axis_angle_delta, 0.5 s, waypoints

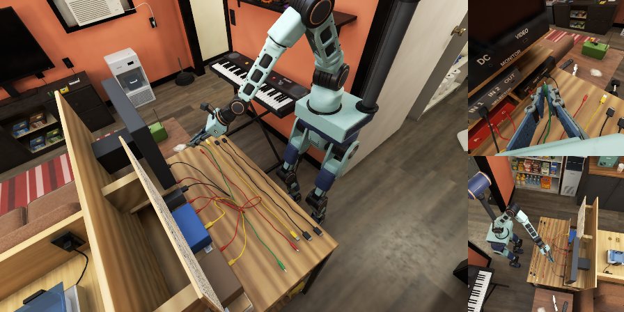R 592 -212 225, 59 -49 -65, -64 -77 0, 10. Base. Camera 800 487 889, -32 -58 -74, -80 59 -11

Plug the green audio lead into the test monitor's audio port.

position: 2.3 9.8 5.9; rotation: 0.01 0.00 1.00 29.1; gripper: 0.0
